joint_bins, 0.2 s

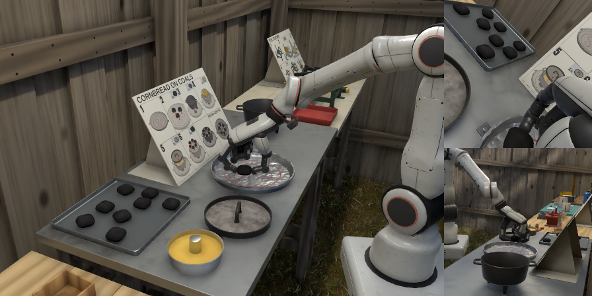R joints 45 -4 126 33 46 -88, 468 -248 44, 2 1 -100, 100 1 2, 23, tips 24 36 154, 24 98 156, 9 64 89, -14 61 80, -31 59 72. Torso joints 339. Base. Camera 437 864 638, 8 -91 -42, -99 -10 2

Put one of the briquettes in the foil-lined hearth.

144 122 134 126 121 143 16 128 128 128 128 128 128 128 128 128 128 128 128 128 128 128 128 128 128 128
